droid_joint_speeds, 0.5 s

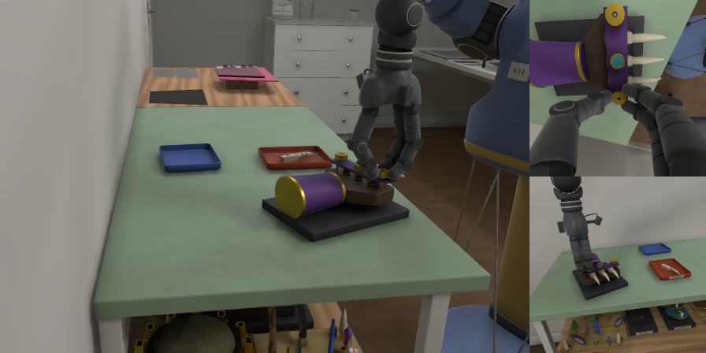R joints 122 9 -114 99 -67 28 5, 721 92 921, 0 -1 -100, -99 11 0, 13, tips 0 -19 176, 15 16 178, -15 17 178. Torso joints 512. Camera 1366 749 1225, -49 -80 -34, -86 51 3

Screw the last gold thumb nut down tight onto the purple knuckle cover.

[-0.14, 0.05, 0.20, -0.02, -0.23, -0.11, 1.81, 1.00, 0.000, 0.000, 0.000, 0.000, 0.000, 0.000, 0.000, 0.000, 0.000, 0.000]
